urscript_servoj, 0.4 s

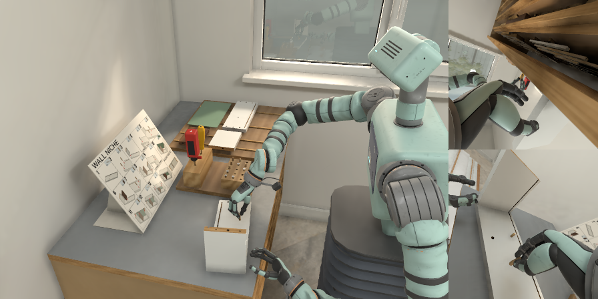R joints 67 37 -75 104 57 -65 67, 467 7 73, 2 0 -100, 75 66 2, 1, tips 13 33 104, 20 47 105, 5 45 104. L joints -16 22 -22 102 -19 37 -89, 387 177 52, 95 10 31, -11 99 0, 40, tips 12 -13 104, 20 -65 105, 6 -65 105. Torso joints 273. Base. Camera 268 936 912, 22 -82 -52, -97 -25 -2
servoj([1.1715, 0.6464, -1.3166, 1.8099, 1.0006, -1.1320, 1.1668]) # right
rq_move(253) # right
set_thumb([0.013, 0.033, 0.104]) # right
set_index([0.020, 0.047, 0.105]) # right
set_middle([0.005, 0.045, 0.104]) # right
servoj([-0.2718, 0.3859, -0.3767, 1.7733, -0.3240, 0.6525, -1.5517]) # left
rq_move(129) # left
set_thumb([0.012, -0.013, 0.104]) # left
set_index([0.020, -0.065, 0.105]) # left
set_middle([0.006, -0.065, 0.105]) # left
set_torso([0.273])
set_base([0.000, 0.000, 0.0000])

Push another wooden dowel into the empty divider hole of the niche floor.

servoj([1.2049, 0.4771, -1.3584, 1.7008, 0.9754, -1.1148, 1.1451]) # right
rq_move(255) # right
set_thumb([0.014, 0.037, 0.103]) # right
set_index([0.019, 0.044, 0.104]) # right
set_middle([0.005, 0.043, 0.103]) # right
servoj([-0.2709, 0.3853, -0.3773, 1.7696, -0.3249, 0.6554, -1.5530]) # left
set_thumb([0.013, -0.012, 0.104]) # left
set_middle([0.006, -0.065, 0.106]) # left
